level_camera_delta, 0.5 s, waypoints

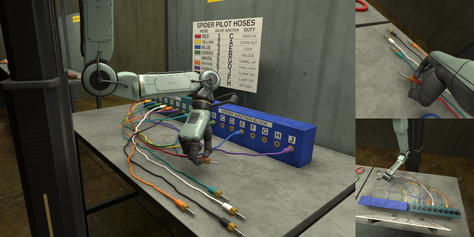R 78 378 775, 17 98 0, -61 10 -79, 3, tips 22 40 128, 25 69 131, 8 54 75, -14 51 68. Base. Camera 415, 0 29 96, 100 0 0

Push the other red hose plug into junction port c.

R502471499530458513497t501510496i502491495m500500500r500499500 B500500500
